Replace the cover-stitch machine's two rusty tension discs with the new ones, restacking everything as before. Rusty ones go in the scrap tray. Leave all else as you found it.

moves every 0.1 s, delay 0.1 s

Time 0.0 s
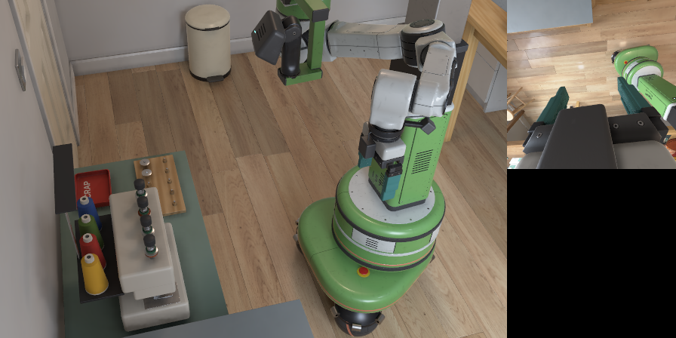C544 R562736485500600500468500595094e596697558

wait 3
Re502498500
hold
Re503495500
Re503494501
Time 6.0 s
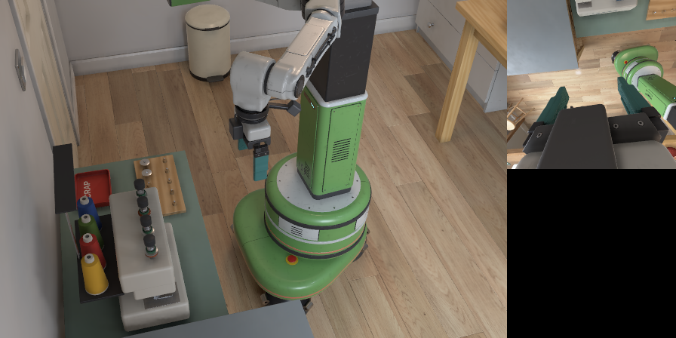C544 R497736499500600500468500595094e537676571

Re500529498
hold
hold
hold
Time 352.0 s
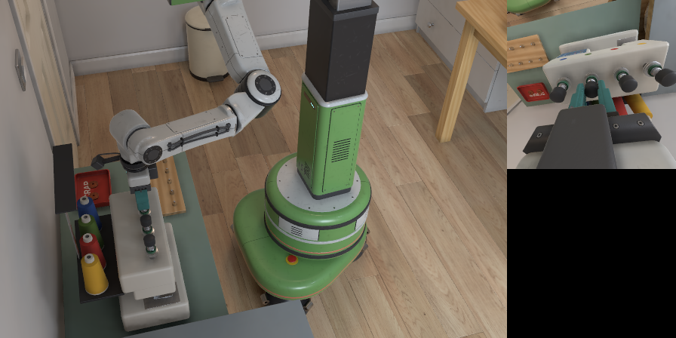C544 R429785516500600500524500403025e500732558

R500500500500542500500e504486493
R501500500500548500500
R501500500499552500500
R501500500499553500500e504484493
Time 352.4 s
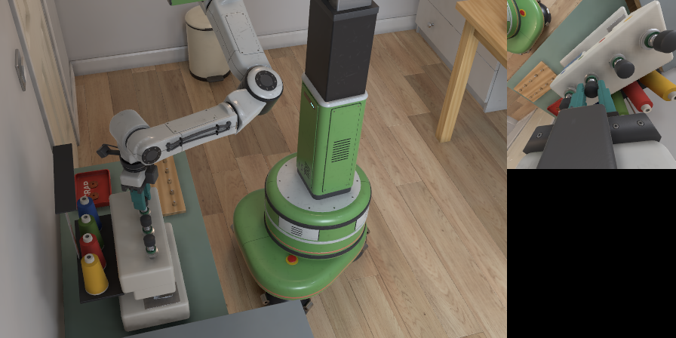C544 R429785516500600500469500405025e502728556

R501500500499553500500
R501500500499552500500
R501500500499552500500e502486495
R501500500500553500500
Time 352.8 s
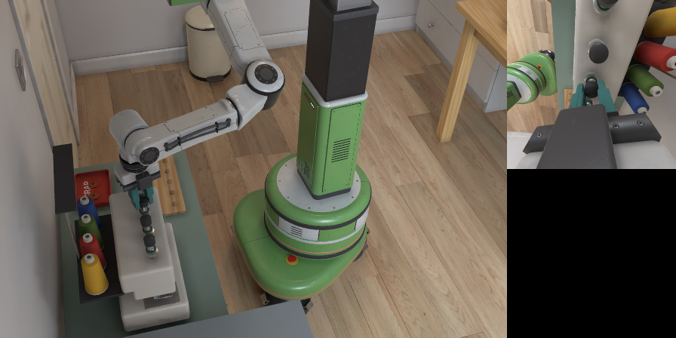C544 R429785516500600500411500454025e503722553

R501500499500553500500
R501500499500553500500e501488495
R501500499500553500500
R500500499500552500500e501488496
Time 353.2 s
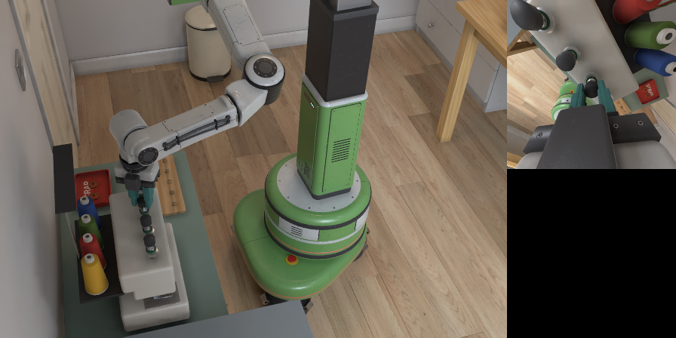C544 R429785516500600500404500529025e503716551

R500500499500552500500
R500500499500553500500
R500500499500553500500e499489496
R500500499500553500500
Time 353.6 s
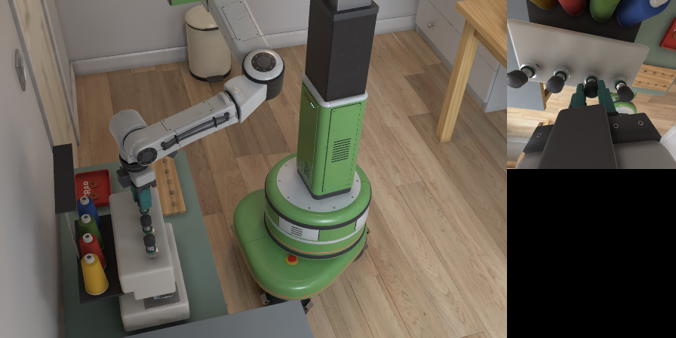C544 R429785516500600500452500588025e503712549

R500500499500553500500
R500500499500553500500e499491497
R500501499500552500500
R500501499500552500500
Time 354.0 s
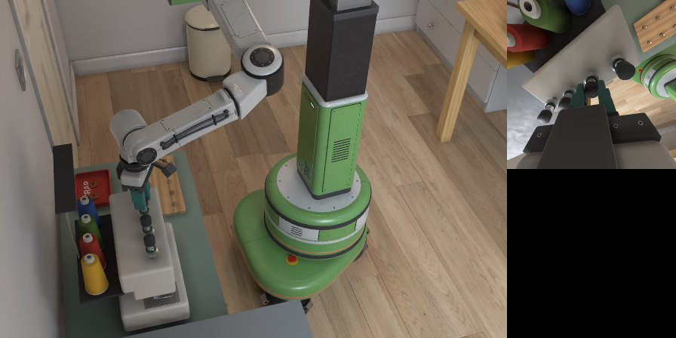C544 R429785516500600500528500596025e503708548

R500501499500553500500e498492497
R500501499500552500500
R500501499500545500500
R500501499500536500500
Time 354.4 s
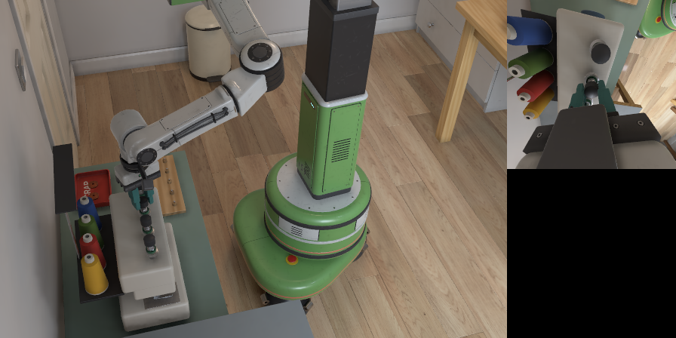C544 R429785516500600500586500550025e503704547

R500501499500522499500
hold
hold
hold
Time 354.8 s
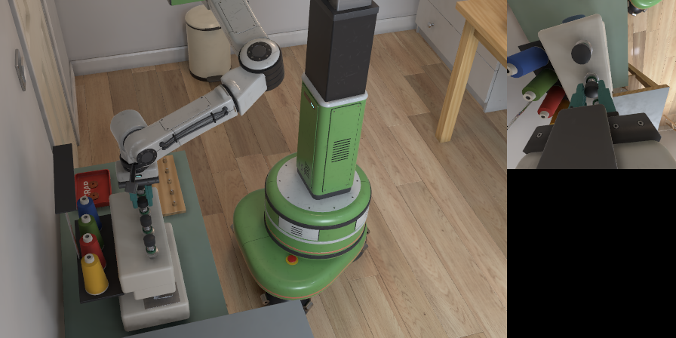C544 R429785516500600500598500519025e503704547

R500501499500502500510
hold
hold
hold
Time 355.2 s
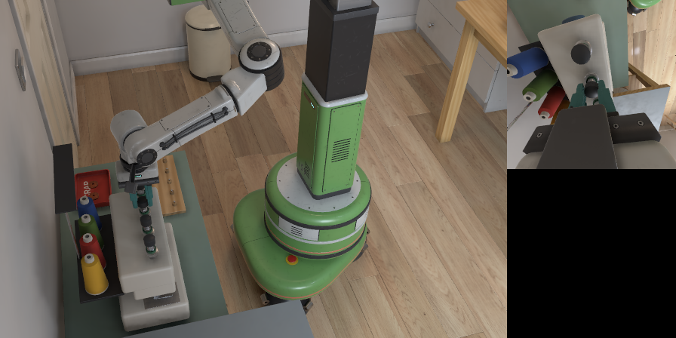C544 R429785516500600500598500519025e503704547

hold
hold
R500499501
hold
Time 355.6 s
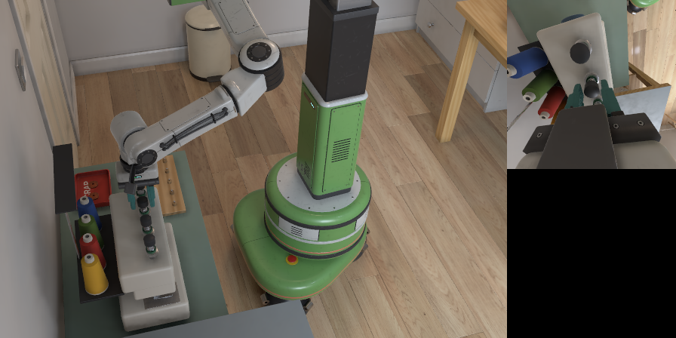C544 R429785515500600500598500518035e503704547

hold
hold
R500499500500498500540
R500497500500495500540
R500494500500491500540
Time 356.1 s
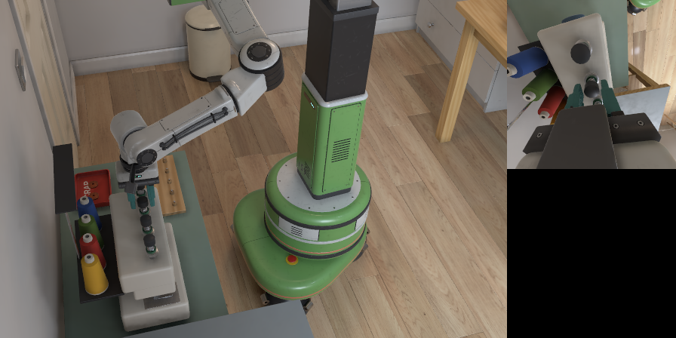C544 R429785516500600500598500520035e503704547

R500491500500488500540e499493498
R500489500500485500538
R500488500500483500500
R500488501500482500500
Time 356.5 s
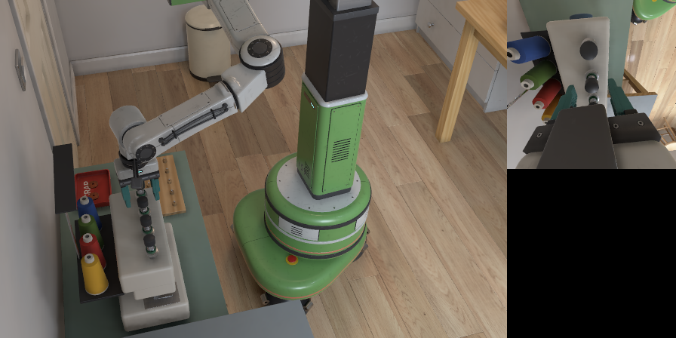C544 R429781516500600500593500538065e503702546

R500487501500482500500
R501487501500482500500
R502487500500481500500
R504488501500481499500
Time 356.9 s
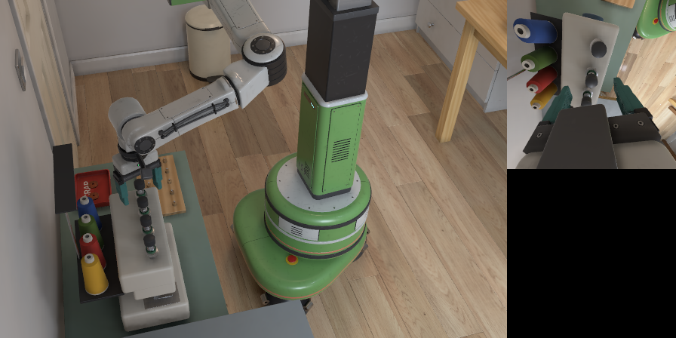C544 R430776516500600500579500561080e504700547

R504489501500482500500e505492501
R504490501500482500500
R504492501500482500500
R504493501500482500500
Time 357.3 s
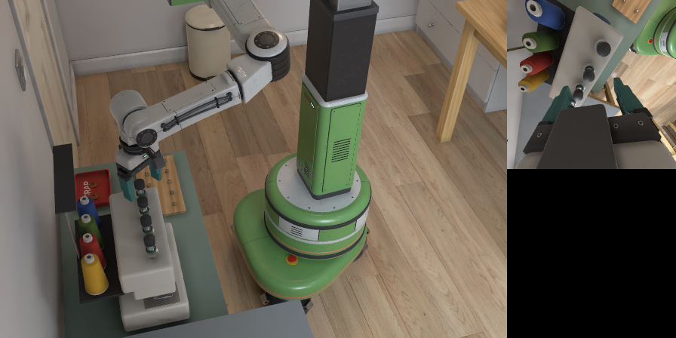C544 R431771516500600500559500581080e506698547

R505493502500482500500
R506493502500482500500
R507493502500482500500
R507492502500482500500
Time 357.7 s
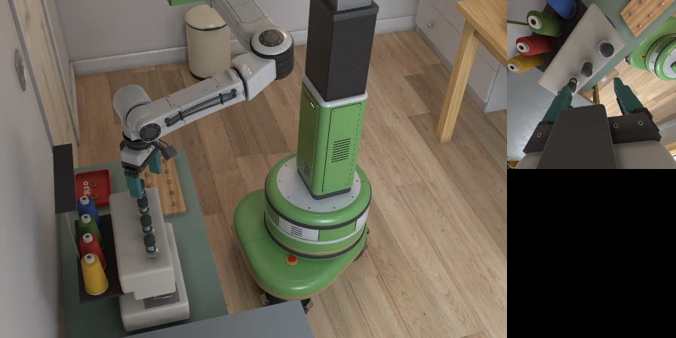C544 R433768517500600500535500594080e508697548

R507492502500482500500e505493502
R507493502500481500500e507493503
R507493502500481500500e506496503
R507492502501482500500
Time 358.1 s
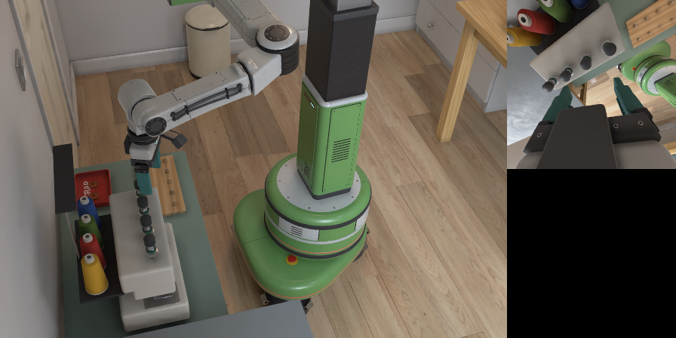C544 R437765517500600499508501600080e511695550

R507492502500483500500
R506493502500484500500
R505494502500486500500
R504496501500490500500
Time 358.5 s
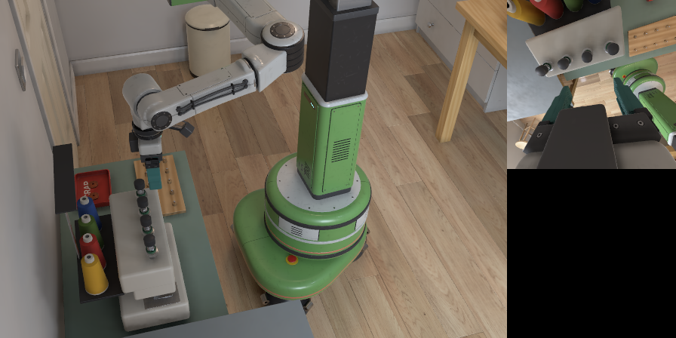C544 R439762518500600500484500599080e514695551

R503498501500494500500
R501499500
hold
hold
